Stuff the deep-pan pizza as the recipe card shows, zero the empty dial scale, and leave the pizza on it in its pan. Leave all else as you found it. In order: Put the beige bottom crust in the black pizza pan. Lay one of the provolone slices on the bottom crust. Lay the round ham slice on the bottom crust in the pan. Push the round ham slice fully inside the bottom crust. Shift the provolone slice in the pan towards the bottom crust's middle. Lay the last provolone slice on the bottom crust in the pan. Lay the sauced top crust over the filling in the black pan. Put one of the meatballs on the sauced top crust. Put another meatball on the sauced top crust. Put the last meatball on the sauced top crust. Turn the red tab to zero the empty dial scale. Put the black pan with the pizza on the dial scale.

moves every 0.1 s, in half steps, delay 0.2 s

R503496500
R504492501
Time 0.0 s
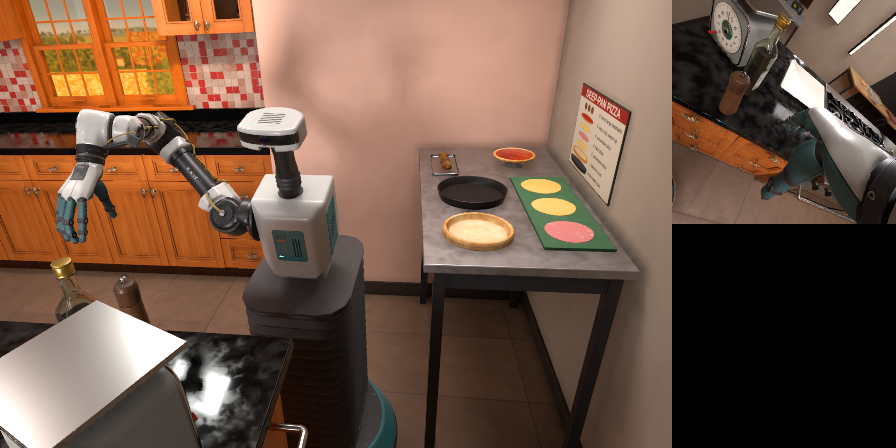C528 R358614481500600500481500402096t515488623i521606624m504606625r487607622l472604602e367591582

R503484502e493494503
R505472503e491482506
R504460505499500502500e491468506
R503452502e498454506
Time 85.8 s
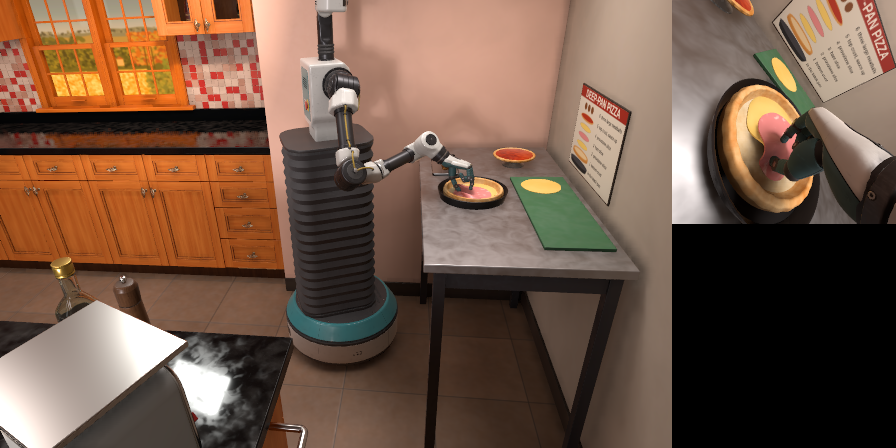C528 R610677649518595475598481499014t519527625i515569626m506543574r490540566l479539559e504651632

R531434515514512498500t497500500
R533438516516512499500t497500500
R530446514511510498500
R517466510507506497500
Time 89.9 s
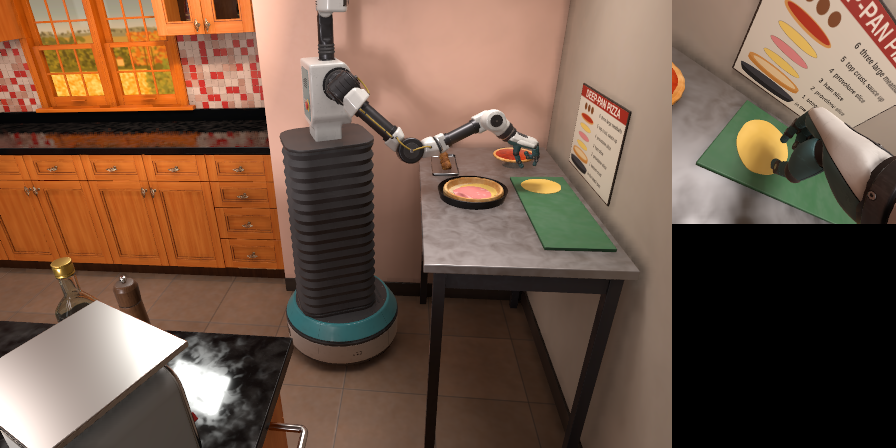C528 R670661658518598498597482485016t515525625i515569626m506543574r490540566l479539559e562642669

R510540500503500524500
R506532502
R502526501499500504500
R497524500
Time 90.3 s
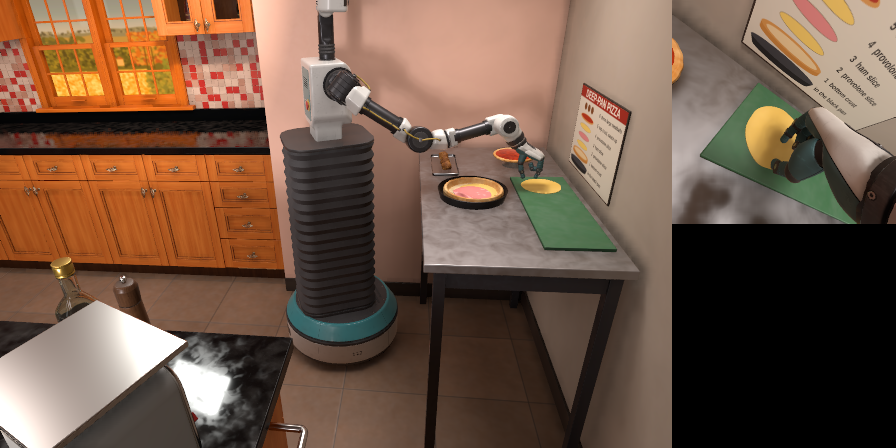C528 R672672658499600501599501484016t515525625i515569626m506543574r490540566l479539559e570632673

R497516500
R496512502
R496506502
R496502502
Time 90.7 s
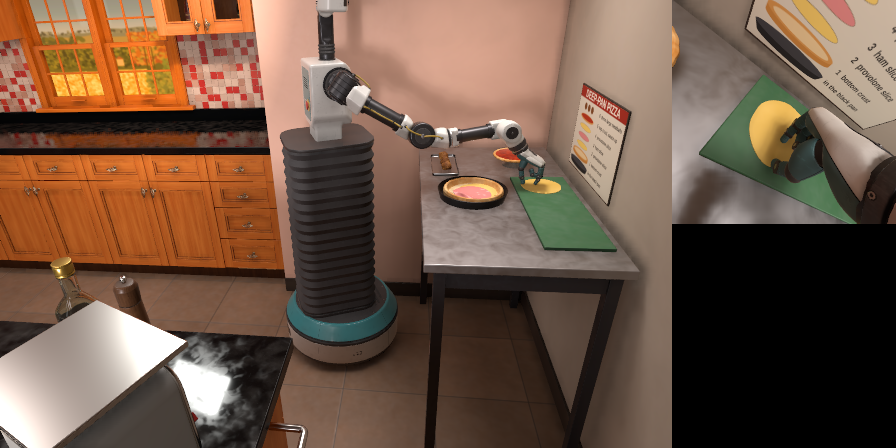C528 R673678658497600501599504484016t515525625i515569626m506543574r490540566l479539559e572631675

hold
R496502502
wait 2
R488502504500500500500i499500500
R474502506501500496500
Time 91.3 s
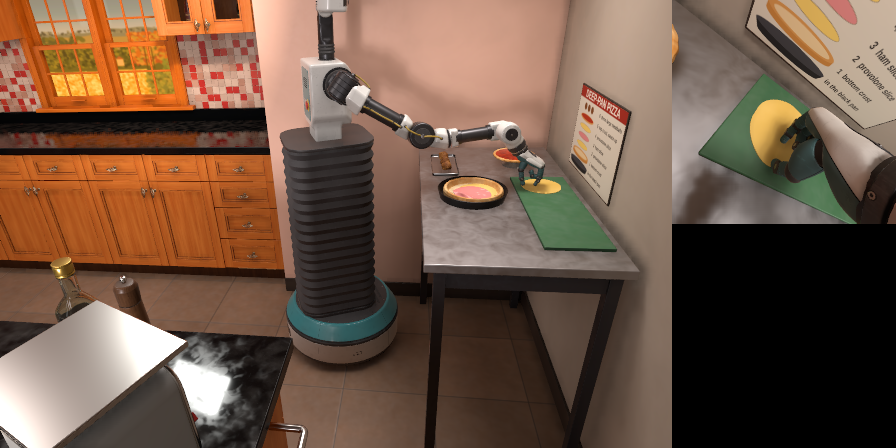C528 R673679658497600501599503484016t515525625i515568626m506543574r490540566l479539559e572631675

R463502508500500493500i500499499
R458504507499500492500
R458502507499500492500
R460502508499500492500
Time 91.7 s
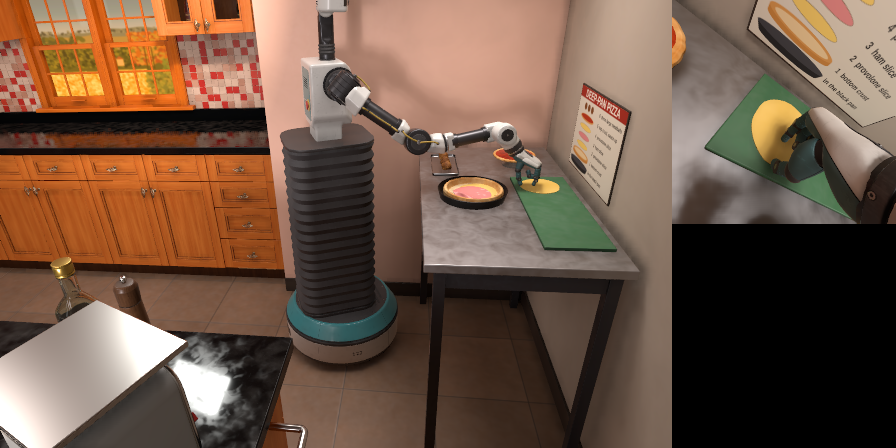C528 R670679658501600500599499484017t515525625i514571626m506543574r490540566l479539559e566638673

R461504507499500492500
R464502506499500492500
R468504507499500487500
R477506505497500480500
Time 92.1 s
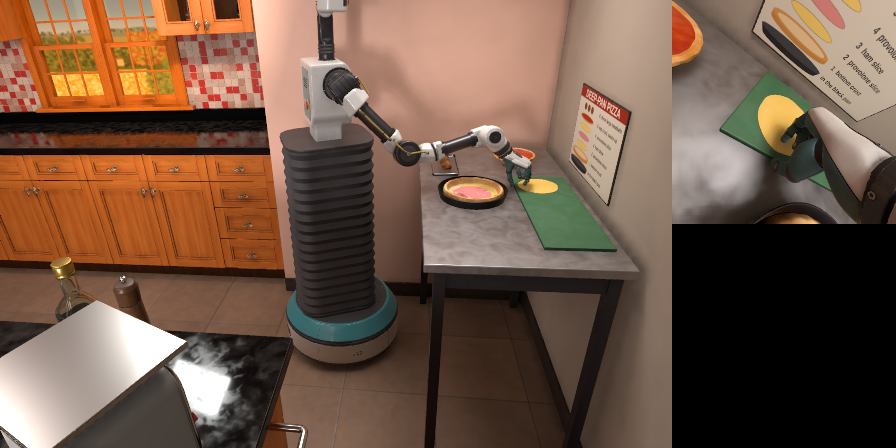C528 R663679660508600499599492485016t515525625i515570625m506543574r490540566l479539559e557647670

R483506503495502477500i500496501
R488506504497500476500
R490504503498500482500i500495500
R493502503i501494499
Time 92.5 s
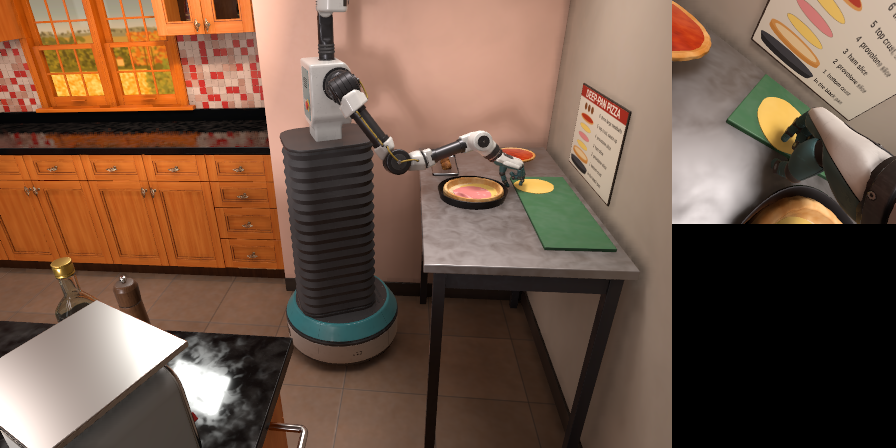C528 R659680660520598497597479484017t515525625i515572626m506543574r490540566l479539559e547654667

hold
Rt500499500i501496499
hold
Rt500498500
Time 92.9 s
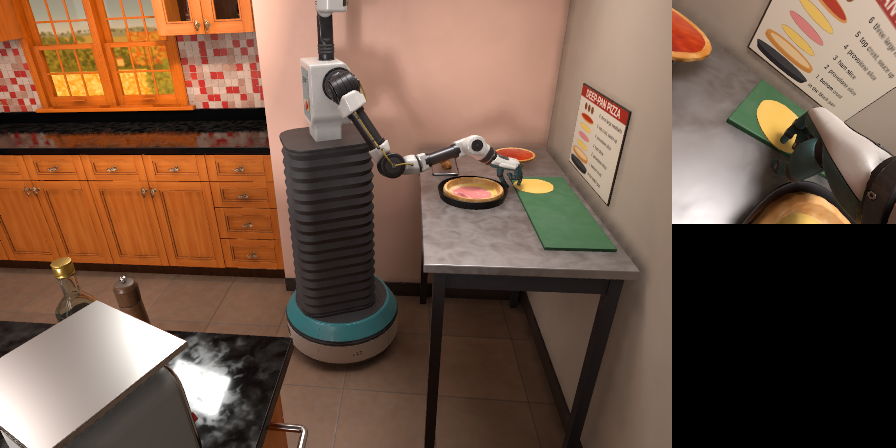C528 R658680660528596496595471485014t515526624i515568626m506543574r490540566l479539559e543656666

hold
R497500500i500499499
R496486502
R496470502t500498500i499500500
R502454501t500499500i499502500
R504446501499500502500i499502501
R510432500499500504500t500501500
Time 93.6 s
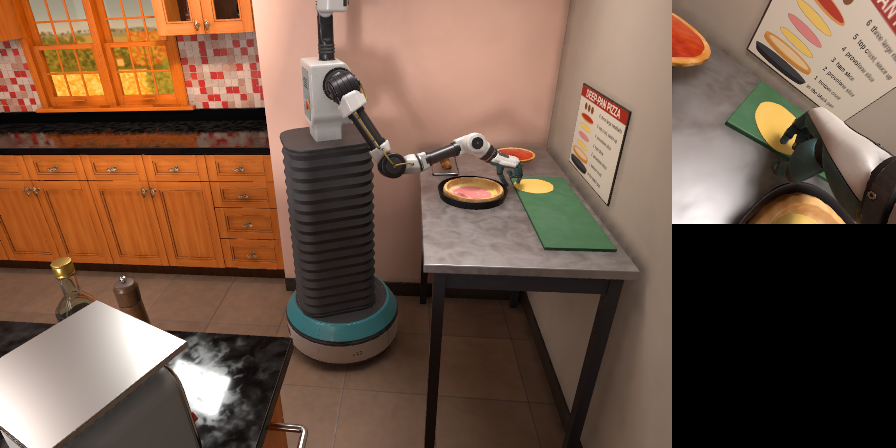C528 R658677660528596496595472485016t515524624i515567625m506543574r490540566l479539559e543656666

R513422499501500506500
R511428498499498504500
R508446499499498504500
R504466501
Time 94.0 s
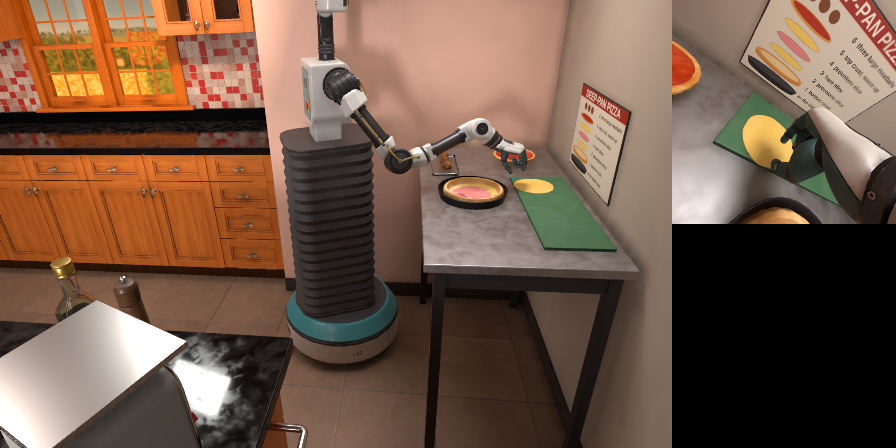C528 R661664660525597496595474485016t515525624i515568626m506543574r490540566l479539559e549652666

R502480501
hold
hold
hold
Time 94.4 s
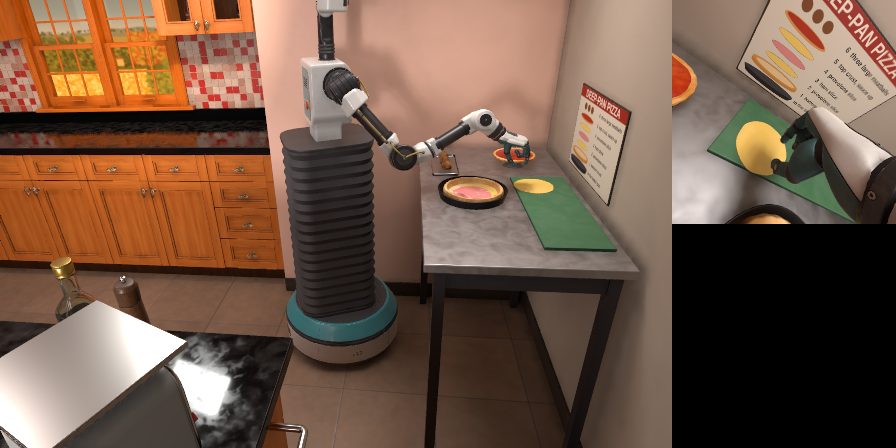C528 R662658660523597496596476485016t515525624i515568626m506543574r490540566l479539559e554649666

R504518501502500511500
R513540499504500522500
R520556499505500531500
R521558498504500532500
R516550499503500527500
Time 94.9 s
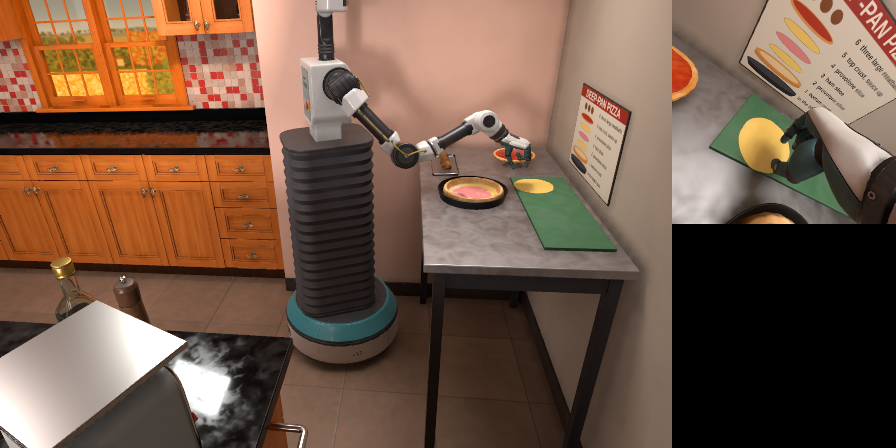C528 R663663659516599497598484485016t515525624i515568626m506543574r490540566l479539559e557646667

R507538500503500517500
R500532500
R497526500499502502500
R496520502
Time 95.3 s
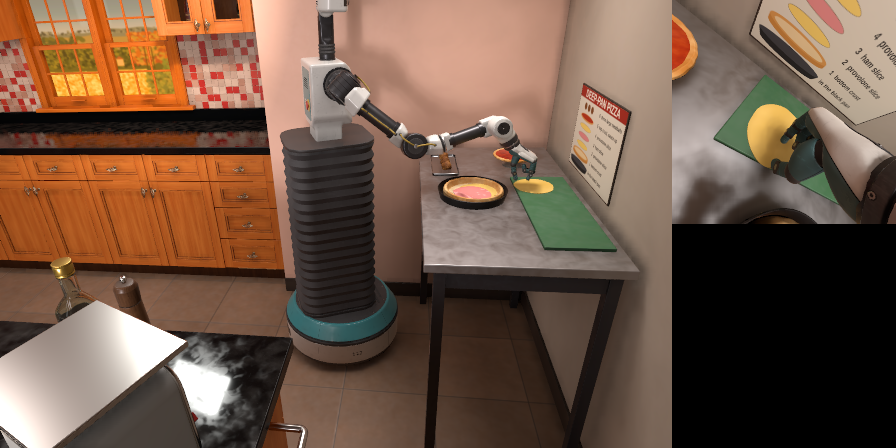C528 R666674659497600500599503485016t515525624i515568626m506543574r490540566l479539559e565639672

R498510503
hold
R497502500i500501500
Ri500502500
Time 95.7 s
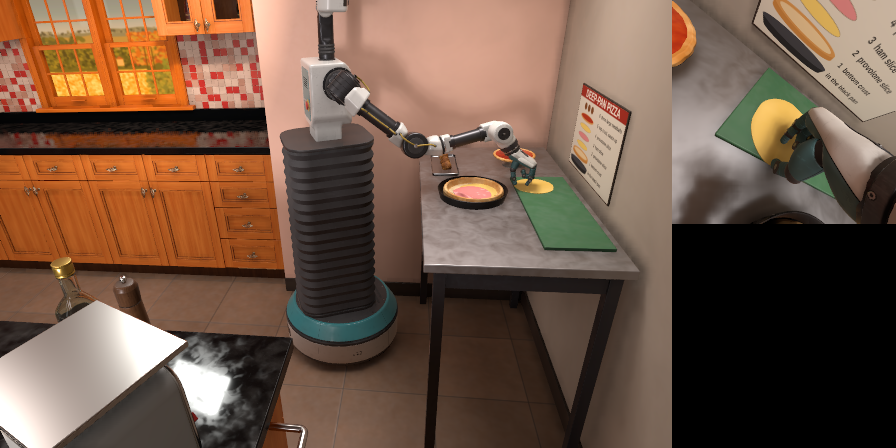C528 R666679659496600500599504484015t515525624i515568625m506543574r490540566l479539559e565639673

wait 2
R490502503500500497500
R479502505500500490500i500503501
R471502506497498483500
R467504506497498480500i501500500
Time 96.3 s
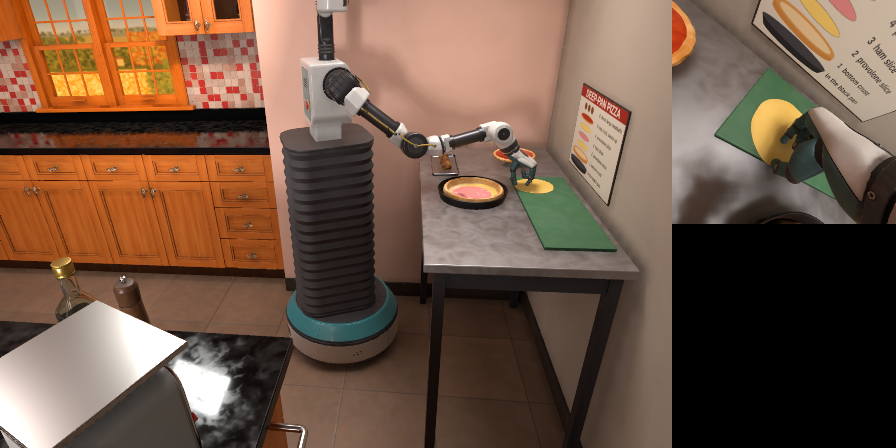C528 R666679659498600500599502484016t515525624i515568625m506543574r490540566l479539559e564640672

R469506505497500476500
R477506505497500473500i501496499
R483504503497500473500t500501500
R488504504496500478500t500506499i500492499r500500499l500500499
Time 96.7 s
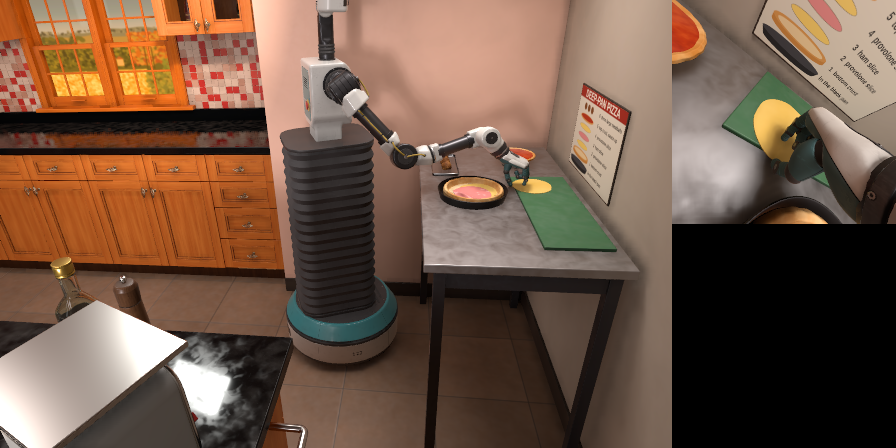C528 R661680660512599498598488485018t515525624i515573626m506543574r490540566l479539559e553650669

R493502503498500486500t501511498i501488498m500500497r500500497l500500497
R495500504t501514496i501485496
R496500502500500497500t501509498i502487497m500500497r500500497
Rt500502500i501494499m500500497r500500497l501501498
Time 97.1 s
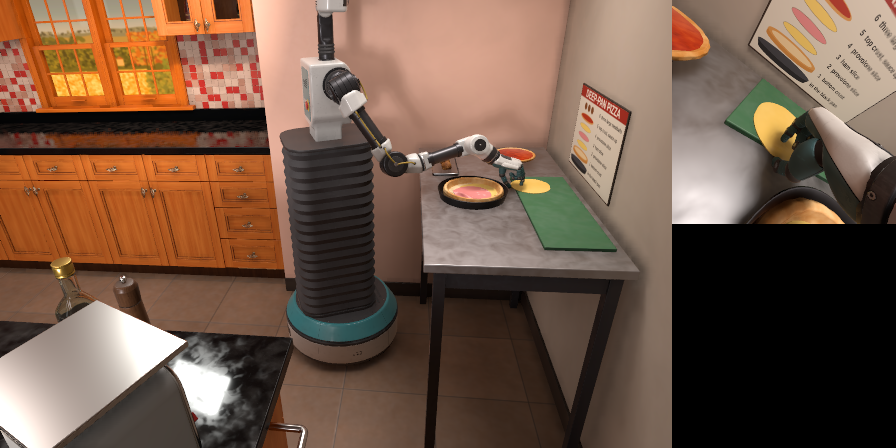C528 R660680660527596495595473485012t515529624i515569625m506543573r490540565l479539558e545655667

Rt500497501i500499500m500500497l501501498
Rt499496502i499501501m500500497r500500497l501501498
Rm500501498r500501498l500500498
Rt499498501i499501501m500501500r500501499l500500499
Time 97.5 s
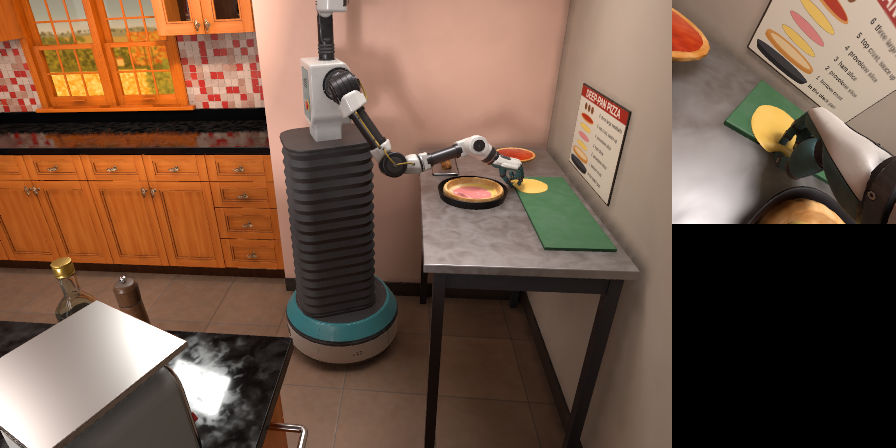C528 R660680660529596495595471485002t516536622i516562624m507543569r490540561l479540555e545655667

Rm500500501r500501501l500499501
Rm500500503r500500502l500499502
Rr500500503l500499503
R497500500m500500503
R497486500r500500502
R497470500m500500502l501500501
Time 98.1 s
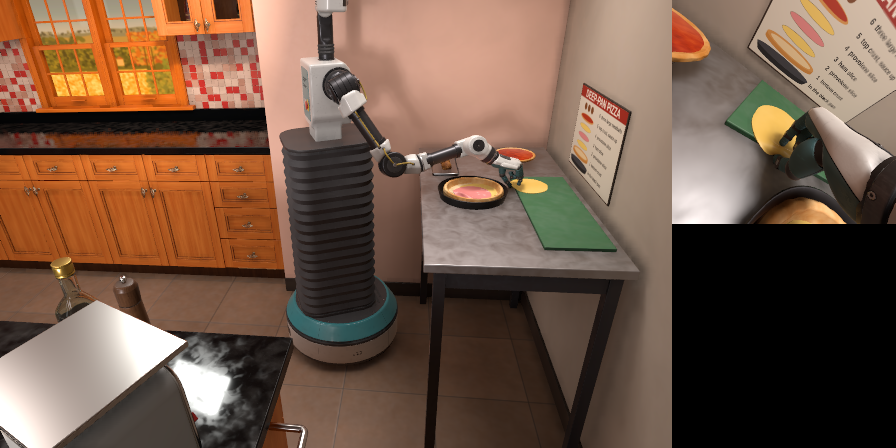C528 R660680660529596495595471485006t515532624i515562625m507544569r490541562l478539556e545655667

R497456500r500500501l501500501
R493448503500500503500t500499500m499500502r500500501
R486436502501500506500t500494500i500504500m499500502r500500502l500500502
R482420505501500506500t500493500i500505500m500500502
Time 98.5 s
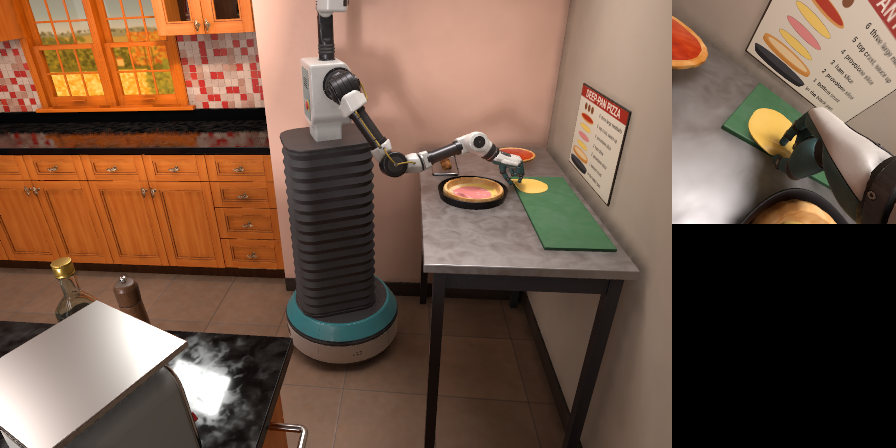C528 R660676660528596495595471485006t515532624i515564625m507543572r490541564l479539557e545655666

R483426503501500506500
R486444502m500500501
R492466501500500503500
R493482503
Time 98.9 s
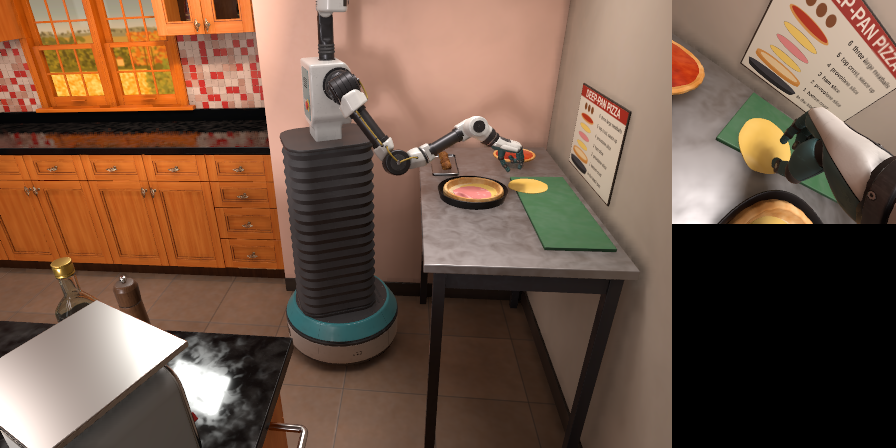C528 R657662660525597496596475485015t515526624i515568625m506543574r490541565l479539559e548652664

R496492502
hold
hold
R504518501502500511500
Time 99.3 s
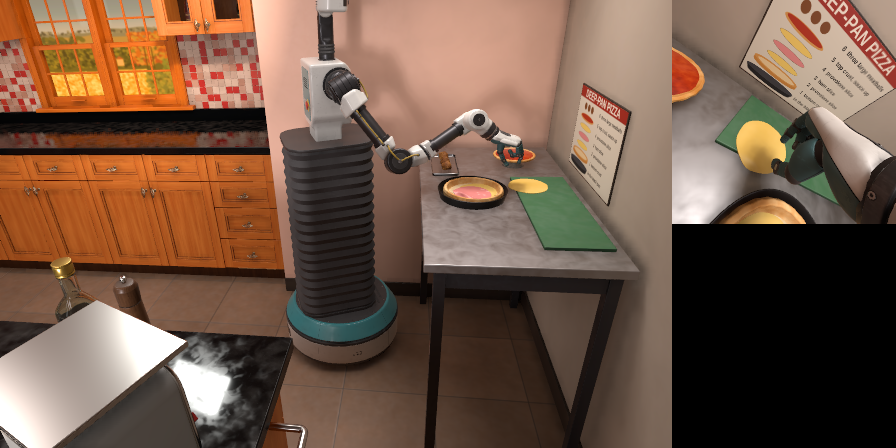C528 R656658660523597496596476485016t515525624i515568625m506543574r490541566l479539559e549651663

R512540501504500522500
R516556502505500531500
R516560502506500533500
R513552502503500527500
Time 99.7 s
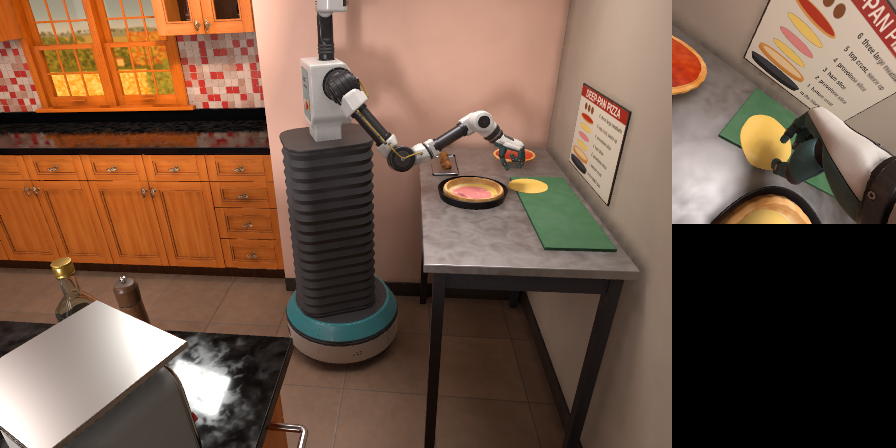C528 R657664660513599498598487485016t515525624i515568625m506543574r490541566l479539559e552650665

R506540502503500517500
R500530500500500507500
R497526500
R498518503
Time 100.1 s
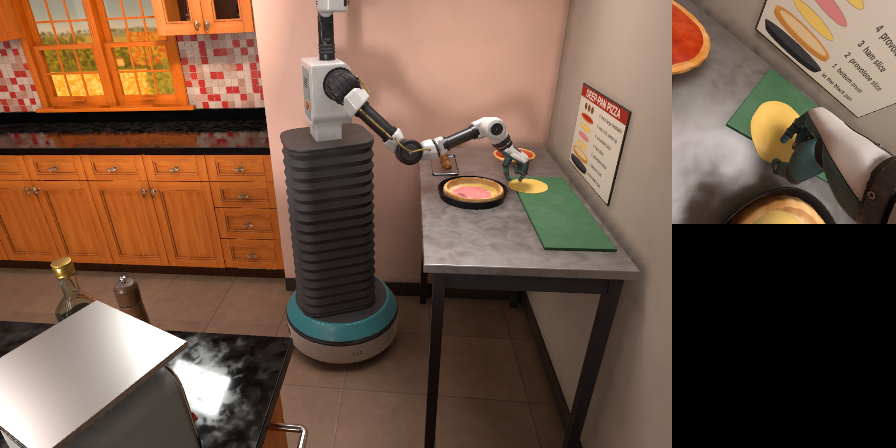C528 R659675660496600501599504484016t515525624i515568625m506543574r490541566l479539559e559644669

R498510503
R499502502
hold
hold
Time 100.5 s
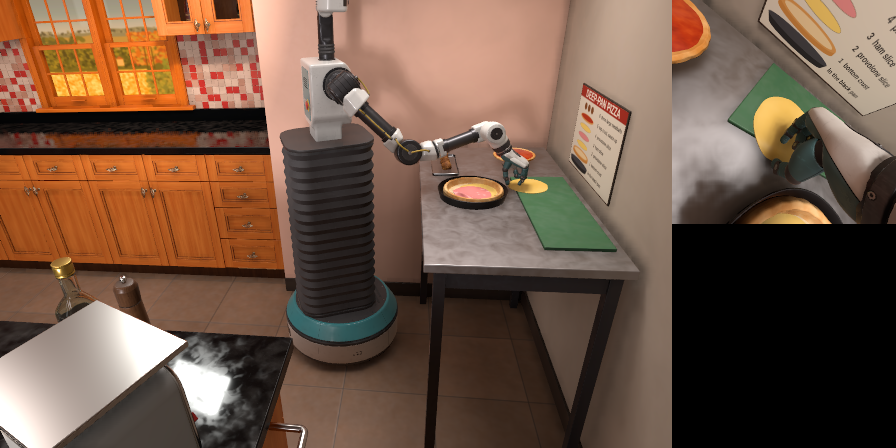C528 R659679660496600501599504484015t515525624i515568625m506543574r490541566l479539559e559645670

R496502502499500494500i499502501
R495504504499500484500
R490504503497500473500
R489506502494500467500i500504501
R488506504494500467500i500504501
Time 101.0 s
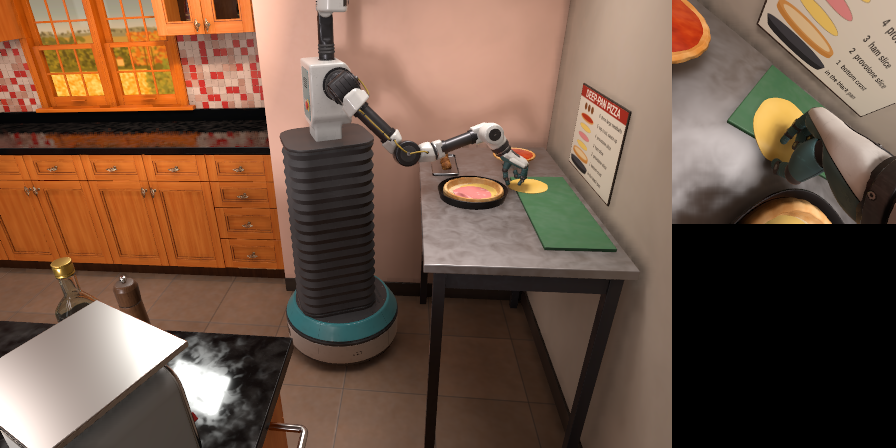C528 R659679660501600500599499484015t515525624i515567625m506543574r490541566l479539559e557647669

R488504504496500470500i500504501
R490502503498500479500
hold
hold
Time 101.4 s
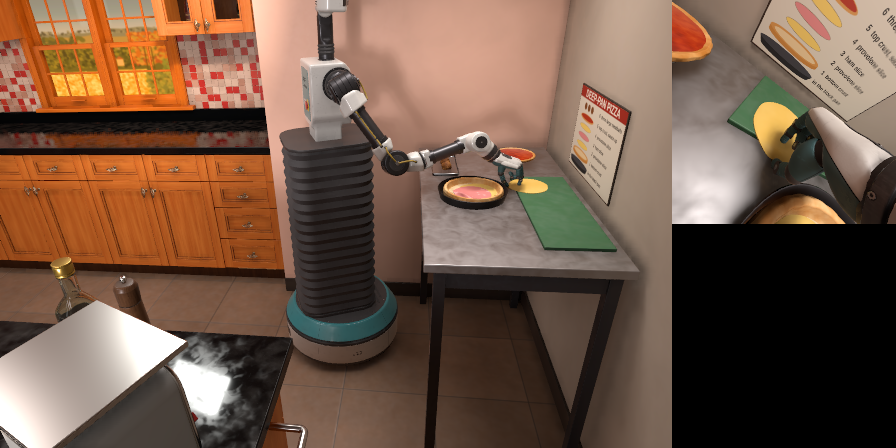C528 R658680661523597496596477485016t515525624i515569626m506543574r490541566l479539559e546655667

hold
Rt500504501i500493500
R500496500i500492499
R502496501i500491499
R504498501t500505500i501490499
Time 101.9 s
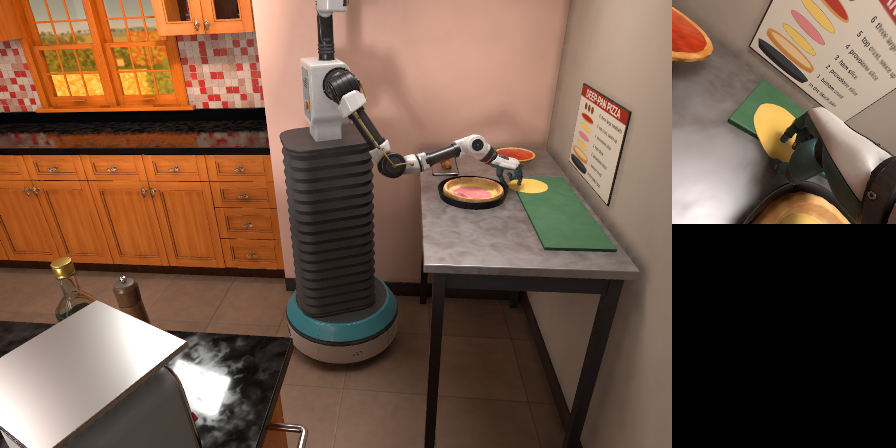C528 R658680661527596496595472485016t515525624i515570626m506543574r490541566l479539559e543656666

R503496502t500505499
R502496501t500506500i501492500
R502498501t500505500i501492500
R502498501t500504500i501492499
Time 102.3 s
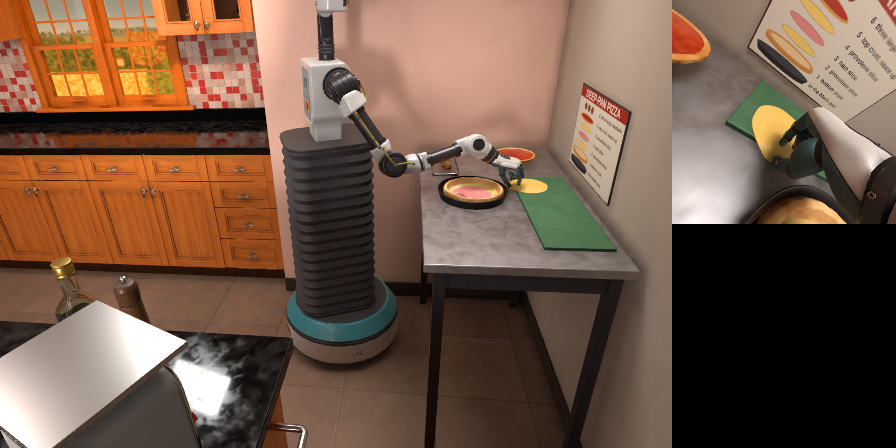C528 R659680660528596496595472485007t515531625i515562626m506543574r490541566l479539559e545655667

Rt500506499i501490498
Rt500506499i501493498
R497498500i501496499
R497498500t500506500
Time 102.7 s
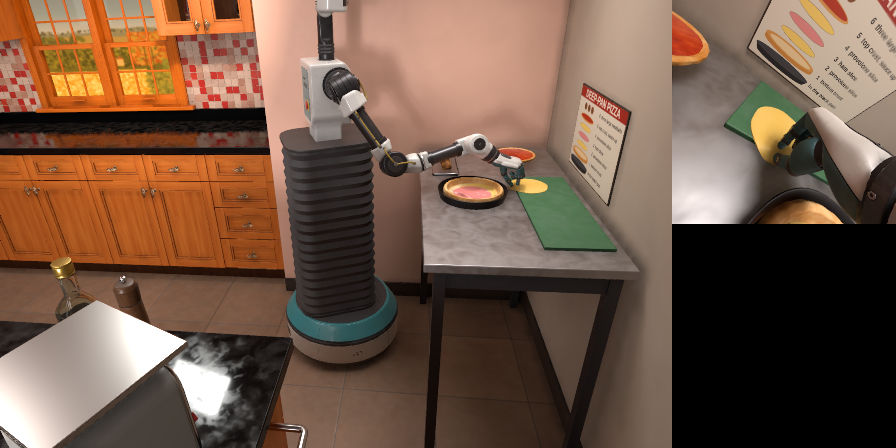C528 R660679660528596496595472485000t515535625i516557627m506543574r490541566l479539559e545655667

hold
Rt500507499
Rt501507498i501494498
Rt502514495i502486495m500500498r500500498l500500499
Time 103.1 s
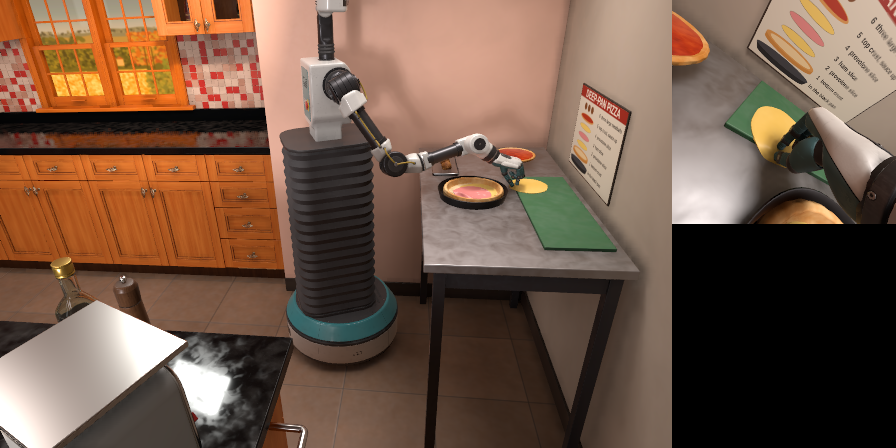C528 R660679660527596496595472485000t515538625i516555626m506543574r490541566l479539559e545655667

Rt503521491i504479491m500500497r500500497l501500497
Rt503523490i504478490m500500497
Rm500500497r500500497
Rm500500497r500500497l501500498
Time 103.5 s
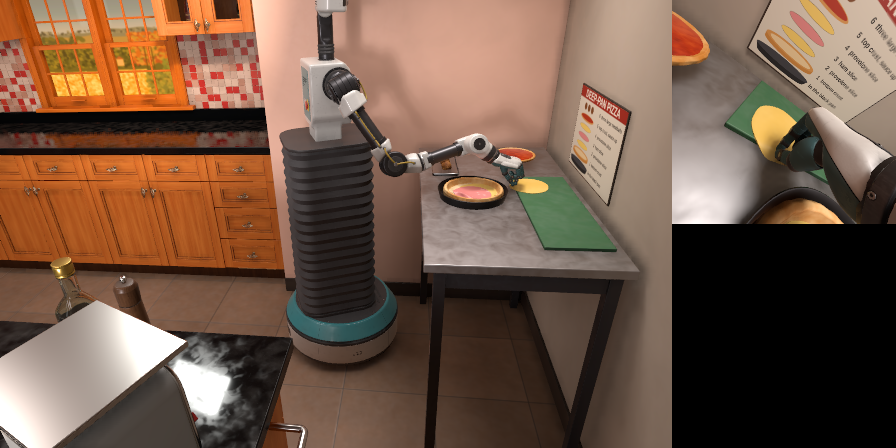C528 R660679660527596496595472485000t515542624i517550625m506543572r490541563l479539558e545655667

Rm500500497l500500498
Rm500500497r500500497l500500498
Rm500500497l500500498
Rt503521491
R500494500t502512495i502490495m500500501r499500500l501500500
R499490502t501495499i499506500m500500505r499500503l500500503
R497486500499500502500t501484500i498518500m500500506r500500504
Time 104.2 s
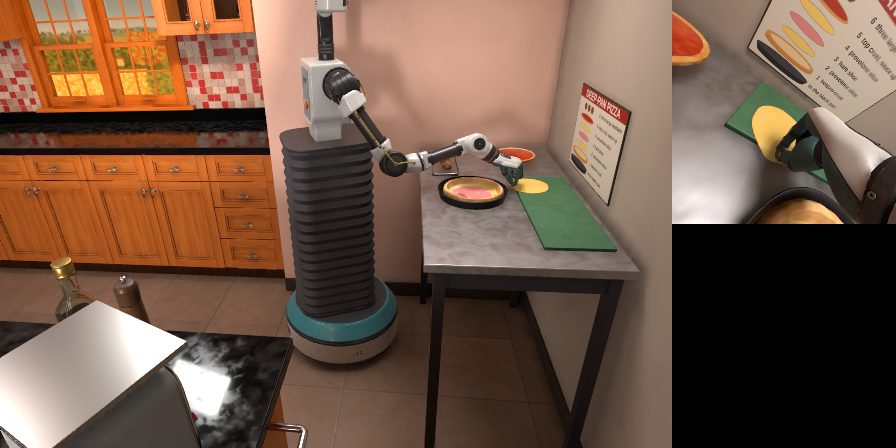C528 R660679660527596496595473485000t514542624i517550625m506544566r490540559l479539553e545655667

R494486501500500503500t501483501i498518501m500500503
R492488501501500506500m500500502r500500502l500500502
R490490503500500507500m500500502r500500502
R490492503501500508500t500498500i500502500r500500502l500500502
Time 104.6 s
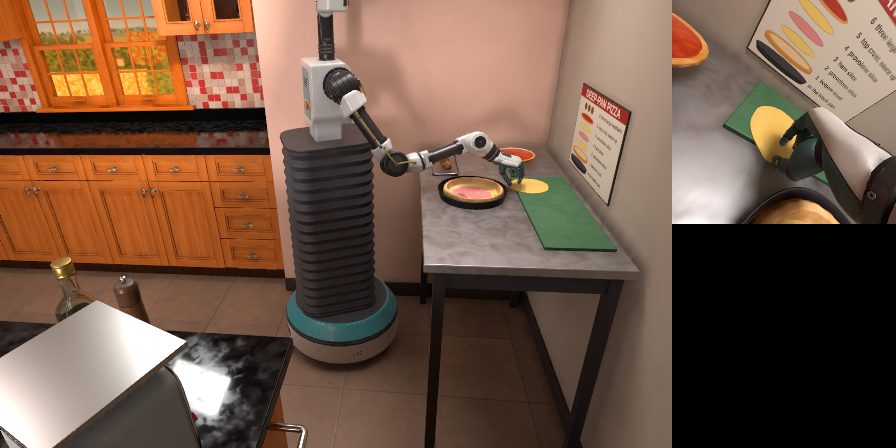C528 R659678660525597496595474485012t515527624i515566625m506544572r490540563l479539557e546655667

R490494503501500508500m500500502r500500502
R490494500501500508500r500500502l500500502
R492496501501500508500
R492500501501500506500
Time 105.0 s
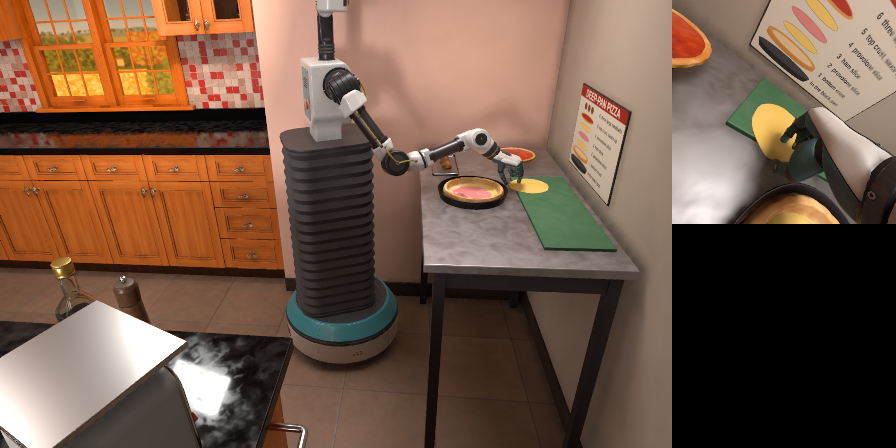C528 R658677660520598497597480485017t515524625i515569625m506543574r490540565l478539559e547654666

R494502501499500504500l501500500
R494506501
R497508500
R497508500
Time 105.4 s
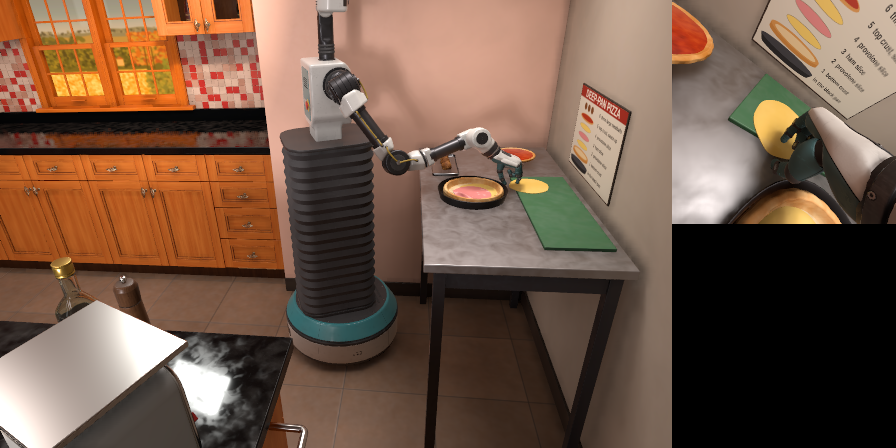C528 R657678660516599497598484484017t515524625i515570625m506543574r490540566l479539560e548653666

R499504502
R498500503
hold
hold
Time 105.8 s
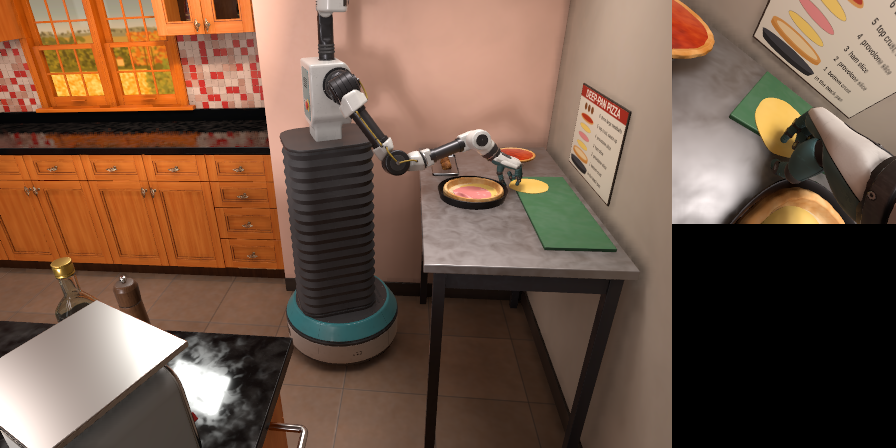C528 R656680660516599497597484484017t515524625i515570625m506543574r490540566l479539560e547654667

hold
R499500502
R504500501501500498500
R507500500500500497500
R509500501
R507500500499500494500i500503501
R504500501500500490500i499504501
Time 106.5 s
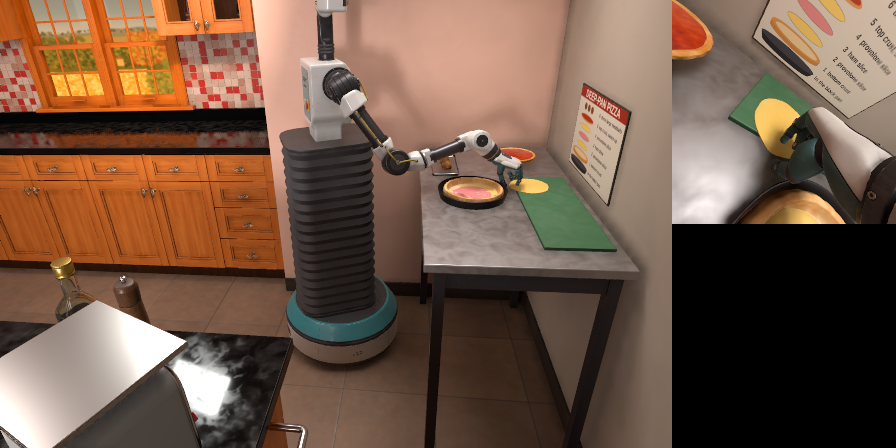C528 R657680660517599497597483484016t515524625i515567625m506543574r490540566l479539560e548653667

R500500500498500486500i499504501
R499502502496500485500
R499500502498500489500i499504500
R499498502500500493500
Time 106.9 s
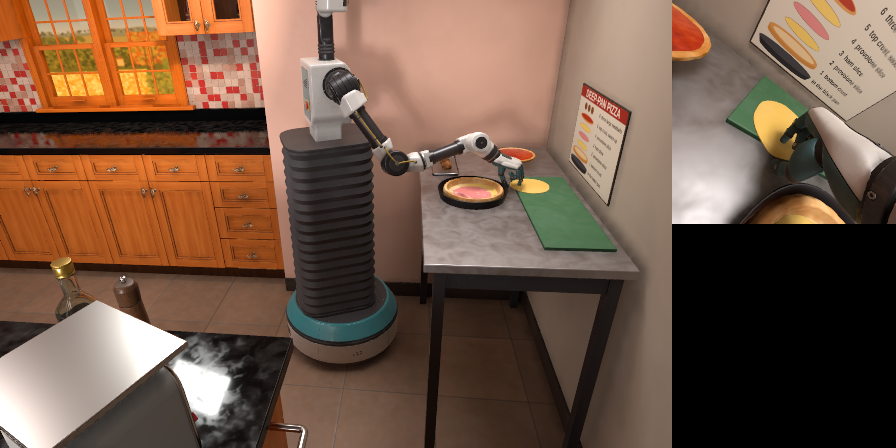C528 R659680660523597496596477485017t515524625i515569625m506543574r490540566l479539560e546654667

Ri500501500
Ri500498500
hold
Rt500505500i500494500
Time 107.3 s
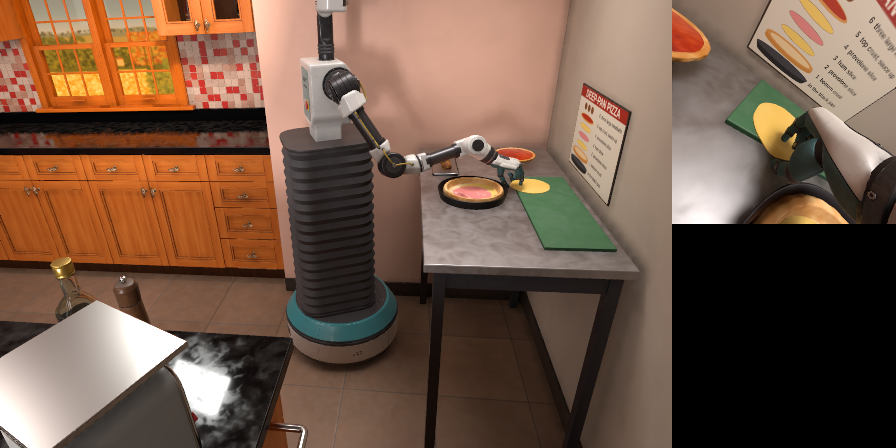C528 R659680660528596496595471485018t515524624i515571626m506543574r490540566l479539560e544656666

Ri500494500
R502496501i500494500
R504496501t500504500i501492500
R504496501t500504500i501492499
R502496501t500504500i501492499
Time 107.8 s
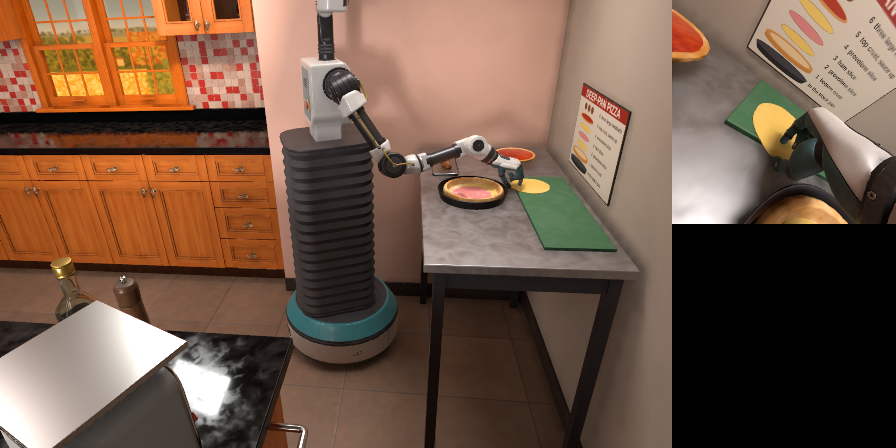C528 R659680660528596496595471485011t515529624i515567626m506543574r490540566l479539560e544656666

R502496501t500504500i501492499
Rt500505500
R499498502t500505500i501493500
Rt500506500i501496500
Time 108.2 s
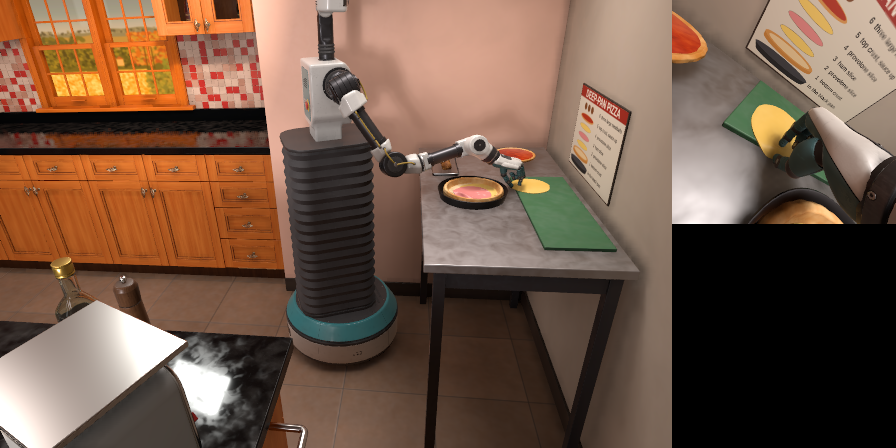C528 R661680660529596496594471485004t515533625i515561626m506543574r490540566l479539560e545655667

Rt500507499i501498499
Rt500508499
Rt500505498i501493498
Rt501512496i502485496m500500498r500500499l500500499
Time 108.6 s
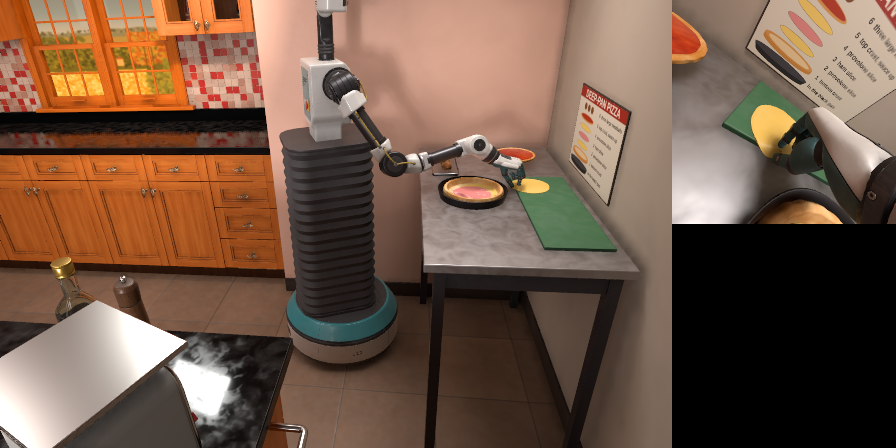C528 R660680660529596496594471485002t515535626i516560627m506543574r490540566l479539560e545655667

Rt501520492i503478492m500500497r500500497l500500497
Rt502525490i504475489m500500497
Rm500500497r500500497
Rt502523491i504480491m500500497r500500497l501501498
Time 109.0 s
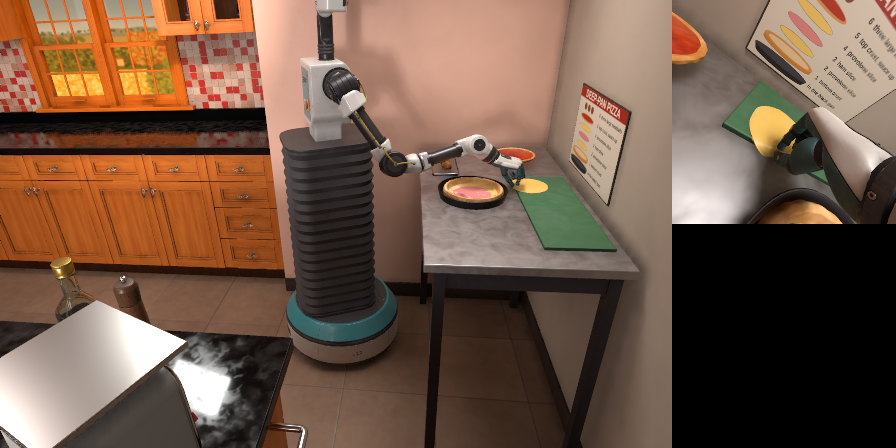C528 R660680660529596496594471485000t515537625i516554625m506544572r490540564l479539558e545655667

R500498503m500500497l501501498
R500494503m500500497r500500497l501501498
R502488501m500500497r500500497l500500498
R502482501m500500497l500500498
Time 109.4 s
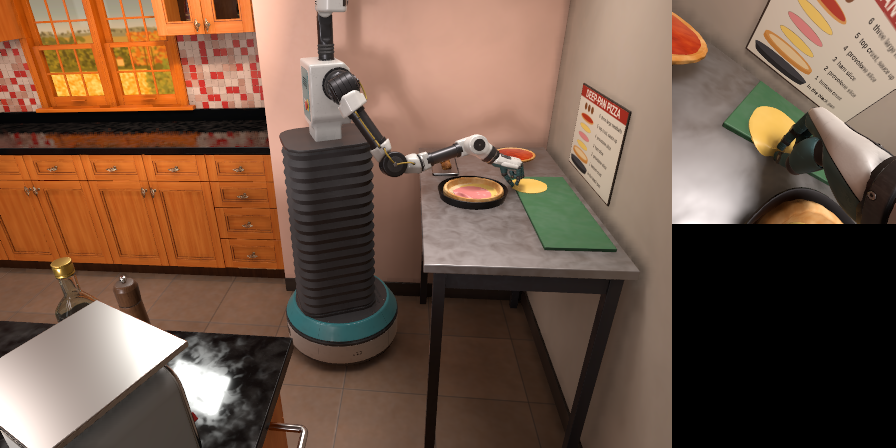C528 R660679660529596496595471485000t515537625i516553625m506544569r490540561l479540555e545655667

R504472501m500500497r500501497l500500498
R504464501m500500497l500501498
R504464501
R502474501m500501498r499501499l500501499
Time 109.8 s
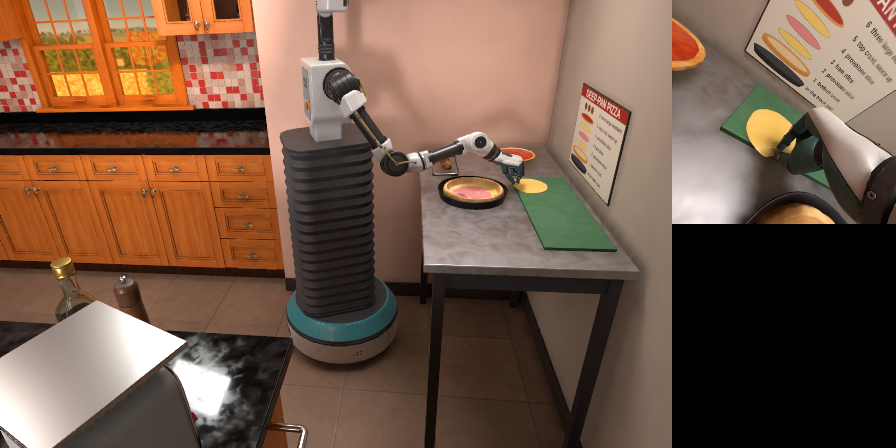C528 R661676660528596496595471485000t515538625i517552625m506544565r491541558l479540553e546654667

R499486502l500501499
Rr499501499
Rr500502499
hold
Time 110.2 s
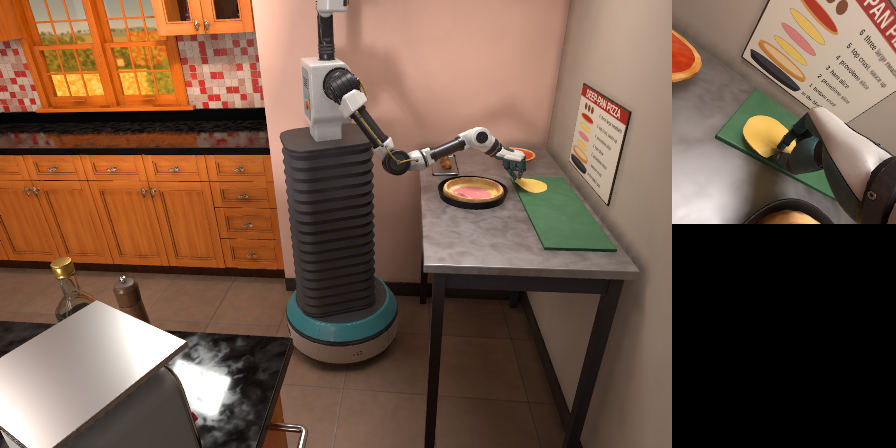C528 R662673660528596496595471485000t515538625i517552625m506545563r490542556l478542551e548653666

hold
R500470500498500496500
R503442500499500492500
R506418499498500489500
R504410501498500486500
R504406501498500486500
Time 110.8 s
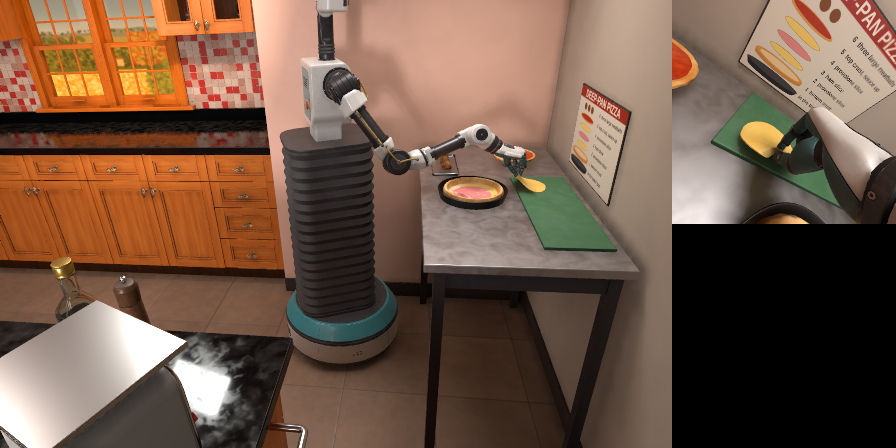C528 R663667659531595495594469485000t515538625i517552625m506545563r490543556l478542551e548653666

R501406498498500486500
R489406492496506488500
R469416485498514489500
R440440477499522492500
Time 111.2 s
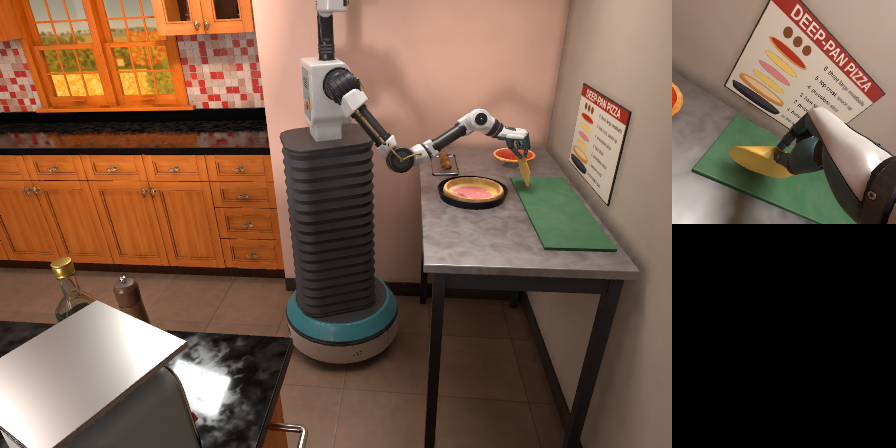C528 R664649659540591494590460485000t516538625i517552625m506545563r490543556l478542551e551650664

R417466468498528496500
R404486462498532499500
R403496461500536500500
R403502461500538500500
